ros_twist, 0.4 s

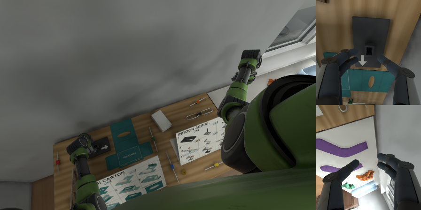R 460 -745 1088, 27 -32 -91, 94 -11 32, 42, tips 0 -30 145, 12 29 147, -12 29 147. L 490 294 850, 0 0 -100, 100 -1 0, 45, tips 0 31 145, 12 -31 146, -12 -31 146. Base. Camera 96 -26 1829, 47 -18 -87, -36 -93 0

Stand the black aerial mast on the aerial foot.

right_twist: {linear: {x: 0.000, y: 0.000, z: 0.000}, angular: {x: 0.00, y: 0.00, z: 0.00}}
right_gripper: {position: 0.042}
right_thumb: {thumb_x: 0.000, thumb_y: 0.000, thumb_z: 0.000}
right_index: {index_x: 0.000, index_y: 0.000, index_z: 0.000}
right_middle: {middle_x: 0.000, middle_y: 0.000, middle_z: 0.000}
left_twist: {linear: {x: -0.133, y: 0.110, z: 0.130}, angular: {x: 0.00, y: 0.00, z: -0.07}}
left_gripper: {position: 0.046}
left_thumb: {thumb_x: 0.000, thumb_y: 0.007, thumb_z: 0.000}
left_index: {index_x: 0.000, index_y: -0.004, index_z: 0.000}
left_middle: {middle_x: 0.000, middle_y: -0.001, middle_z: 0.002}
cmd_vel: {linear: {x: 0.000, y: 0.000}, angular: {z: 0.000}}
